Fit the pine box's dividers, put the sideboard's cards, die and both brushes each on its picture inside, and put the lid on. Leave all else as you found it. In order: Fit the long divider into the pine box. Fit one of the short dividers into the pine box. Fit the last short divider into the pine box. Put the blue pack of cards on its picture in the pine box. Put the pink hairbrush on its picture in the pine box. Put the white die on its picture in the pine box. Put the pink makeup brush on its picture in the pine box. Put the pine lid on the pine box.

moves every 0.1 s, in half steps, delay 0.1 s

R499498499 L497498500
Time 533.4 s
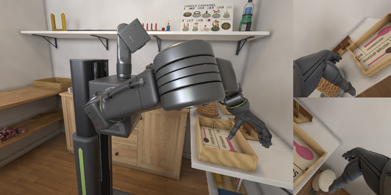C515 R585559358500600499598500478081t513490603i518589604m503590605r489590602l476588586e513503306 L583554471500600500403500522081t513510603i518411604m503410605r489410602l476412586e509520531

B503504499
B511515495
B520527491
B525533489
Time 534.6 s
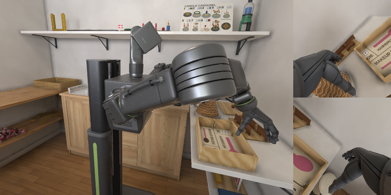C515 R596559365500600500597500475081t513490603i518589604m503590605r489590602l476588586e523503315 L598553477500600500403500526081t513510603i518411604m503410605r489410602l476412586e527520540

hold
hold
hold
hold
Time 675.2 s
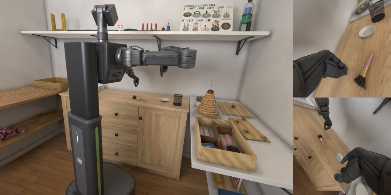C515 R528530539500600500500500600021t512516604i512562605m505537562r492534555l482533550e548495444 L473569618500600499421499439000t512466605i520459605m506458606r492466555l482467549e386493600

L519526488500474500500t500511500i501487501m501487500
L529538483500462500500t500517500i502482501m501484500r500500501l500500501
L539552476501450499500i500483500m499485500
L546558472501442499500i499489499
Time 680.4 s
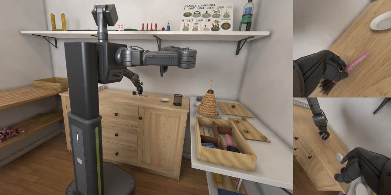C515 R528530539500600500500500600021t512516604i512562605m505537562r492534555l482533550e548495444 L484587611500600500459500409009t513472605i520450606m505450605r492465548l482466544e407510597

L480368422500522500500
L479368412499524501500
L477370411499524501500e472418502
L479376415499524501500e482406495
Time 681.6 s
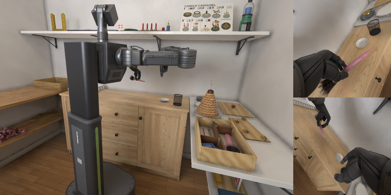C515 R528530539500600500500500600021t512516604i512562605m505537562r492534555l482533550e548495444 L478547585500600500438500422009t513472605i520450606m505451605r491464547l482465543e398477597

hold
hold
B500496494
B499490483
B498483469
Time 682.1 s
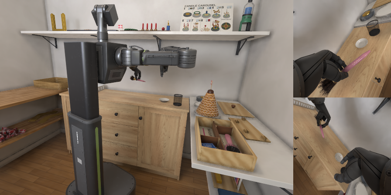C515 R529530538500600500501500600021t512516604i512562605m505537562r492534555l482533550e549495443 L480547584501600499437500423009t513472605i520450606m505451605r491464547l482465543e399477597

L504498493501500501500 B497476457
B496470447
B495465438
B494461430
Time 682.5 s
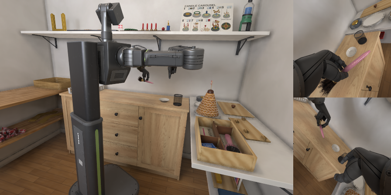C515 R544530516500600500514500599021t512516604i512562605m505537562r492534555l482533550e550495422 L501547568500600500427500431009t513472605i520450606m505451605r491464547l482465543e419477592

B493457424
B492455420
B492454419
Lt500488496m500506498r500499500 B493455420
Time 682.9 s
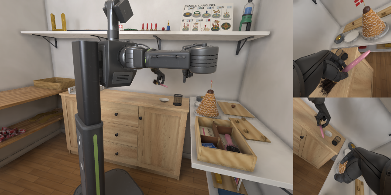C515 R561530475500600500535500594021t512516604i512562605m505537562r492534555l482533550e547495383 L531547536500600500414500449009t513472605i520450606m505451605r491464547l482465543e456477578

B493457423
B493460427
B494464435
B496469444
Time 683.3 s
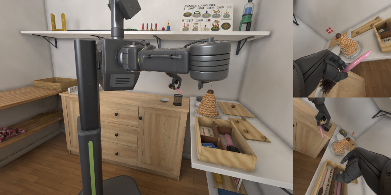C515 R569530436499600500553500585021t512516604i512562605m505537562r492534555l482533550e536495345 L551547501500600500406500467009t512472605i520451606m505450606r491464547l482465543e489477554

B497474454
B498480465
B498488478
B499495490
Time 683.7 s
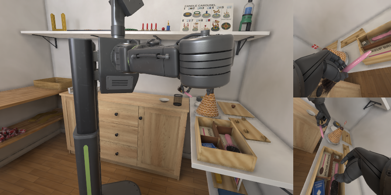C515 R570530408500600500564500577021t512516604i512562605m505537562r492534555l482533550e524495323 L561547475500600500402500480009t512473605i520451606m505450606r491464547l482465543e507477537

B503502492
B509509484
B516516470
B522521458
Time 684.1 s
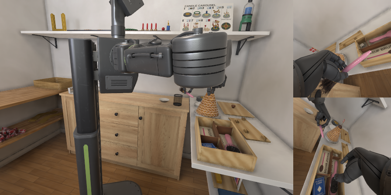C515 R570530404500600500568500574021t512516604i512562605m505537562r492534555l482533550e522495320 L564547472500600500401500485009t512473605i520451606m505450606r491464547l482465543e512477535

B528525447
B533530438
B537533430
B540536424
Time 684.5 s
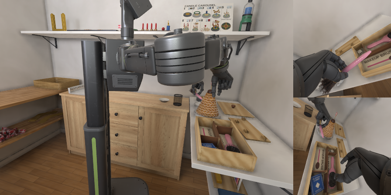C515 R574530398500600500578500562021t512516604i512562605m505537562r492534555l482533550e513495323 L579547466500600500400500501009t512473605i520451606m505450606r491464547l482465543e535477537

B542537420
B543538419
B543537420
B541536422
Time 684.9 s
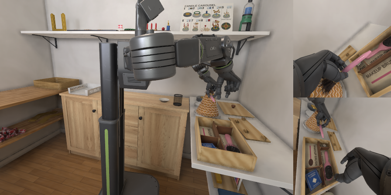C515 R576530391500600500589500545021t512516604i512562605m505537562r492534555l482533550e500495331 L595547457500600500402500521009t512473605i520451606m505450606r491464547l482465543e570477534

B538534427
B534531434
B530527443
Lt502487496 B525523453
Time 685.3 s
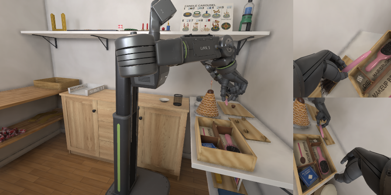C515 R578530383500600500597500525021t512516604i512562605m505537562r492534555l482533550e490495340 L610547443500600500409500541009t512473605i520451606m505450606r491464547l482465543e602477523

B518518465
B511511477
B505505489
hold
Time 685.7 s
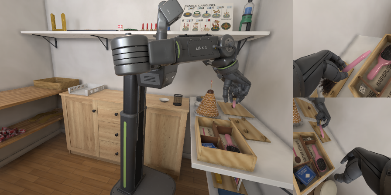C515 R578530379500600500599500514021t512516604i512562605m505537562r492534555l482533550e486495345 L617547434500600500414500551009t512473605i520451606m505450606r491464547l482465543e617477516

hold
hold
hold
hold
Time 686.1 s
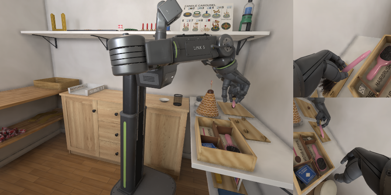C515 R577530378500600500599500514021t512516604i512562605m505537562r492534555l482533550e486495345 L616547434500600500414500551009t512473605i520451606m505451606r491464547l482465543e618477515

hold
hold
hold
L496500501500506500500
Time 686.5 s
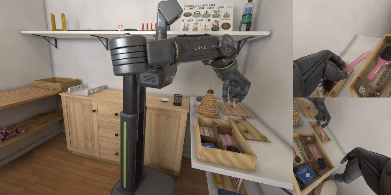C515 R578530378500600500599500514021t512516604i512562605m505537562r492534555l482533550e486495345 L617547434500600500414500551009t512473605i520451606m505451606r491464547l482465543e618477515

L494504503500514500500
L489508503500528500500
L483512503500542500500
L477514503500554500500
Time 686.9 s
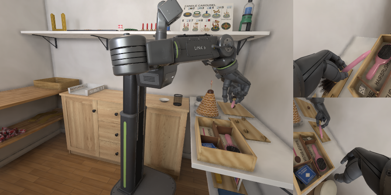C515 R578530378500600500599500514021t512516604i512562605m505537562r492534555l482533550e486495345 L616548434500600500419500558009t512473605i520451606m505451606r491464547l482465543e618478516

L475516502500560500500e501508533
L475518502499564501500e500506531
L475518502499566501500e498502527
L475518502499566501500
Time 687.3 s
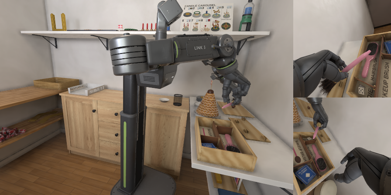C515 R578530378500600500599500514021t512516604i512562605m505537562r492534555l482533550e486495345 L612551434500600500441500581009t512473605i520451606m505451606r491464547l482465543e618479521

L476516501499566499500t502488496m500507496
L476516501499566499500
L473518501500566500500
L473518501499566501500
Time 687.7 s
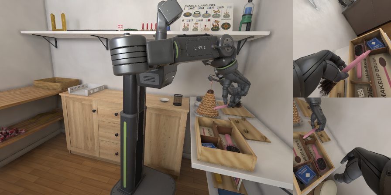C515 R578530378500600500599500514021t512516604i512562605m505537562r492534555l482533550e486495345 L608554434500600500473500596009t513473605i520451606m506451605r491464547l482465543e618479524

L473518501499566501500e500496489
L475516500499566501500t501487496m499505498e503508489
L475516500497566500500
L475518500497568500500
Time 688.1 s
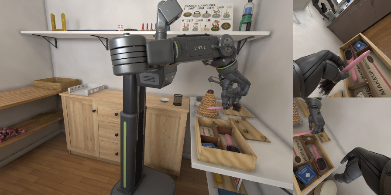C515 R578530378500600500599500514021t512516604i512562605m505537562r492534555l482533550e486495345 L605556434499600501504499600009t513473605i520451606m506451605r491464547l482465543e618478523

L473518501497568500500
L473518501500568500500
L472518502500568500500
L473518501500568500500
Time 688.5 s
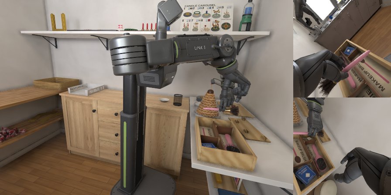C515 R578530378500600500599500514021t512516604i512562605m505537562r492534555l482533550e486495345 L601560434500600500543500590009t513473605i520451606m505451605r491464547l482465543e619486522

L472518502499568501500e506554477
L473518501499568501500e503546463
L473518501499566501500
L473518501497566500500
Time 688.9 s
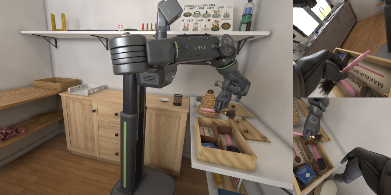C515 R578530378500600500599500514021t512516604i512562605m505537562r492534555l482533550e486495345 L597563434499600501572500570009t513473605i520451606m505451605r491464547l482465543e620495519

L473516501499566499500
L475518502500566500500
L476518501500566500500e495524441
L473518501500566500500e494516439
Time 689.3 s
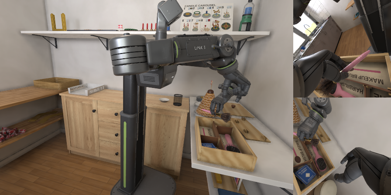C515 R578530378500600500599500514021t512516604i512562605m505537562r492534555l482533550e486495345 L593566434500600500592500540009t513473605i520451606m505451605r491464547l482465543e620500512

L473518501500568500500t500487496e491510433
L473518501500568500500e490508435
L473518501500566500500e488498436
L476518501500562500500e485486430
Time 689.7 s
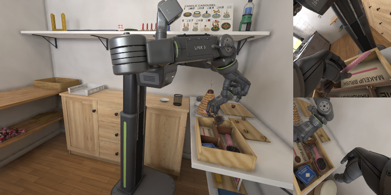C515 R578530378500600500599500514021t512516604i512562605m505537562r492534555l482533550e486495345 L589569433500600500600500505009t512473605i520451606m505451605r491464547l482465543e619502503

L479520501500556500500e485484439
L484526501500540500500e487494452
L489532503500524500500
L494524503500512500500
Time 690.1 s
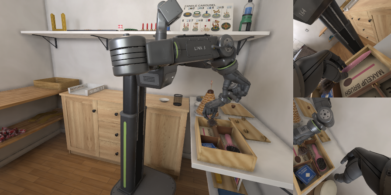C515 R578530378500600500599500514021t512516604i512562605m505537562r492534555l482533550e486496345 L586572433500600501598501479009t512473605i520451606m505451605r491464547l482465543e617501493

hold
hold
hold
hold
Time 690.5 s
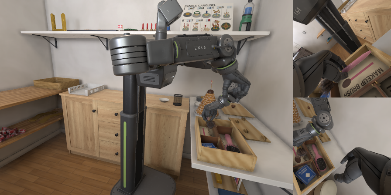C515 R578530378500600500599500514021t512516604i512562605m505537562r492534555l482533550e486495345 L586575433499600501596501474009t512473605i520451606m505451605r491464547l482465543e616502491

L500510503499502499500
L503524503497502497500
L503542503
L501556501
L500566503e490540484
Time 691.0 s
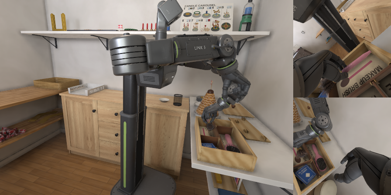C515 R578530378500600500599500514021t512516604i512562605m505537562r492534555l482533550e486495345 L586579433500600500596500473009t512473605i520451606m505451605r491464547l482465543e616504491

L499570501e489540486
L499566504e489538486
L497558503e489536489
L499546504e490530493
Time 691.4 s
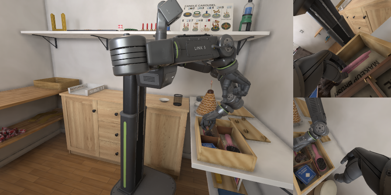C515 R578530378500600500599500514021t512516604i512562605m505537562r492534555l482533550e486495345 L586590433500600500596500473009t512473605i520451606m505451605r491464547l482465543e614510489

L500534503t501491497i499505498m500504498e492524491
Lt500497499i500502499m500501499
L499510501t500501500i500499500m500499500
Lt500501500i500498500m500499500
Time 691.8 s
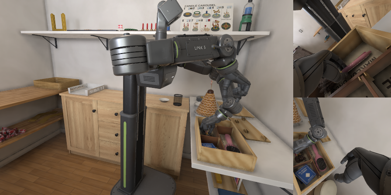C515 R578530378500600500599500514021t512516604i512562605m505537562r492534555l482533550e486495345 L586595433501600500596499473010t512473605i520451605m505450605r491464547l482465543e613514488

Lt500502500i500498500m500498500
Lt500502500i500497500m500498500
Lt500504500i500494500m500495500r500501501l500500501
L500498503t501502500i500495500r500500503
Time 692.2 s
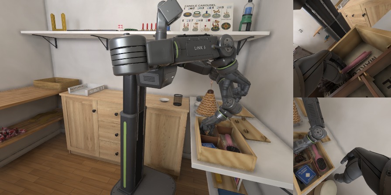C515 R578530378500600500599500514021t512516604i512562605m505537562r492534555l482533550e486495345 L586595433501600500596499473016t512476605i520448605m505448605r491464547l482465543e613515488

Li500497500r500501504l500502504
Ll500501503
Lr500502504l501501504
Lr500501504l501501503
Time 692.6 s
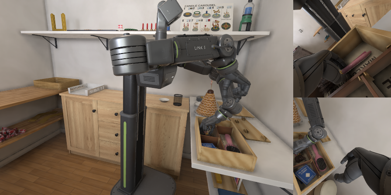C515 R578530378500600500599500514021t512516604i512562605m505537562r492534555l482533550e486495345 L586595433501600500596499473021t512478605i520444605m505444605r491465551l481466546e613514488

Lr500501503
hold
Lr500500501l500500501
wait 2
L500482503
L500462503
